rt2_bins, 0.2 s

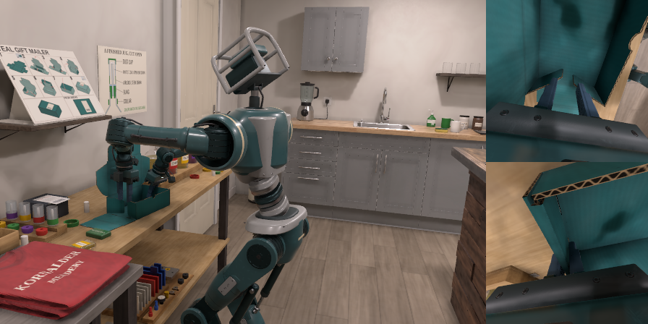R 560 -85 31, 37 2 -93, -5 100 1, 9. L 530 113 73, 2 -1 -100, -100 2 -2, 35. Base. Camera -607 1353 574, 43 -88 -20, -89 -45 4

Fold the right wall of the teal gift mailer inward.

0 129 130 122 124 128 128 255 128 128 135 128 128 128 168 128 128 128
